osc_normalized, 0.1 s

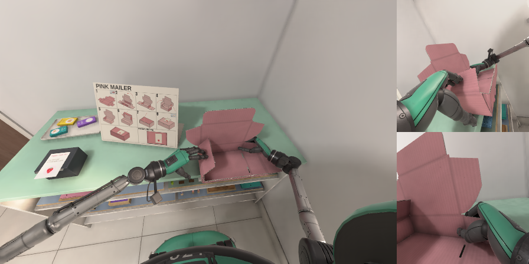R 488 -284 39, 31 82 -48, 88 -7 47, 1, tips 15 39 124, 21 56 127, 4 54 126, -12 65 121, -28 67 109. L 381 -47 87, 11 -64 -76, -43 66 -61, 96, tips 15 9 124, 21 -103 125, 4 -103 126, -12 -102 122, -28 -102 104. Base. Head -8 42. Camera 121 -12 573, 67 -10 -73, -14 -99 1

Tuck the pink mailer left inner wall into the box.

[0.000, 0.000, 0.000, 0.000, 0.000, 0.000, 1.00, -0.002, 0.023, -0.011, 0.000, 0.000, 0.000, 0.000, 0.000, 0.000, 0.000, 0.000, 0.000, 0.000, 0.000, 0.000, 0.001, -0.006, -0.003, 0.012, 0.011, 0.000, -0.99, 0.000, 0.010, -0.005, -0.001, -0.012, 0.000, 0.000, -0.013, 0.000, 0.000, -0.017, 0.000, 0.000, -0.016, -0.008, 0.000, 0.000, 0.000, 0.000, 0.000]
